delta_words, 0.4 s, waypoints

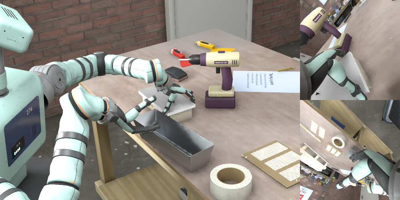R -30 537 972, 91 -11 41, 2 97 22, 78, tips 13 -6 104, 18 85 105, 4 85 105. L 52 774 1421, 0 100 0, -82 0 -57, 81, tips 11 28 92, 17 -103 96, 2 -105 95. Camera 823, -3 46 89, 100 7 0

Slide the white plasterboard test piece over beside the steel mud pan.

R right 1 near 1 tipaway 0 open 1i500500500m500499500 L right 33 down 1 near 60 tipaway 0t501494504i501506503m501503501
